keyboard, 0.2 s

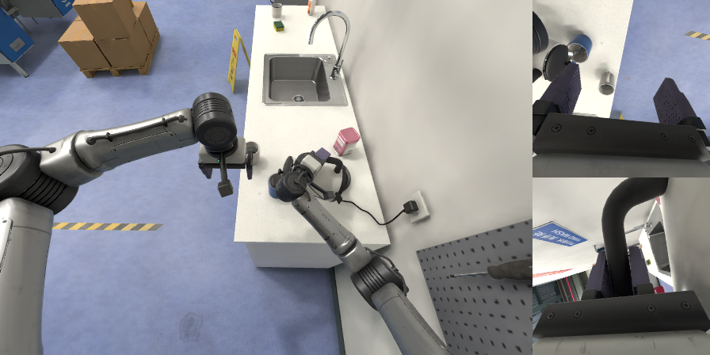R 184 545 390, 66 15 73, -17 98 -4, 23. L -94 441 271, 0 100 0, -100 0 2, 94. Camera 823, 0 87 49, 100 0 0

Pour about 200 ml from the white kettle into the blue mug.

R> a3 r2 l1 x23
